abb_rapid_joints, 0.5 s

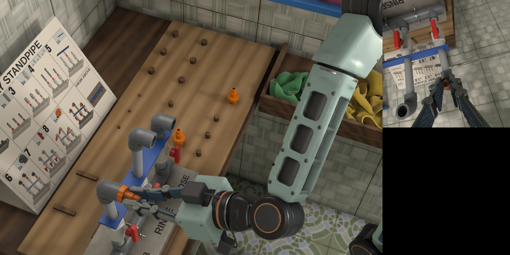R joints -22 39 52 116 63 -70 129, 464 452 322, 87 23 -43, -26 97 -1, 15. Torso joints 407. Base. Camera 68 777 1156, 40 -48 -78, -77 -63 0
MoveAbsJ [-22.3,39.3,52.0,116.2,62.7,-69.6,129.2], vmax, fine, tool0;
g_MoveTo 15.5;
Set_torso [407.5];
Set_base [0.0,0.0,0.0];

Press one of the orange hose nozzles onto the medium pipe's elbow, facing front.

MoveAbsJ [-26.7,42.1,48.5,120.5,54.8,-78.7,138.4], vmax, fine, tool0;
g_MoveTo 0.0;
